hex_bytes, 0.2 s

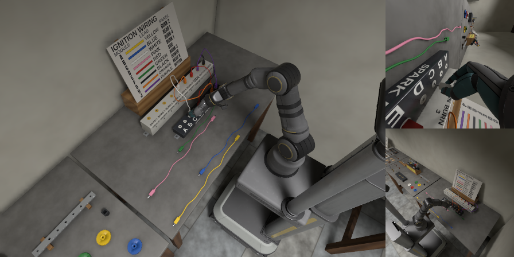R -4 943 674, -57 72 40, -59 -2 -81, 1, tips 13 29 104, 13 49 105, 5 37 53. Base. Camera 1873, 1 85 52, 100 -1 0

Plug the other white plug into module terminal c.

832802830800800800FFF800800800800800800800800800800800800
